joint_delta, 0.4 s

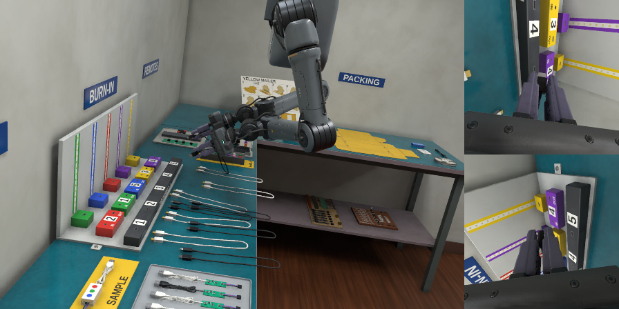R joints -38 17 -35 119 30 -16 -90, 315 -104 143, 85 16 -50, -50 -2 -87, 10. L joints -23 11 -63 104 62 -17 -100, 285 17 111, 83 -4 -55, 54 -15 83, 15. Torso joints 589. Base. Camera 150 1560 605, 1 -95 -30, -99 -5 14

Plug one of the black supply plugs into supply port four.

R559340566444415450930490 L474484637590420343879486 B500500500
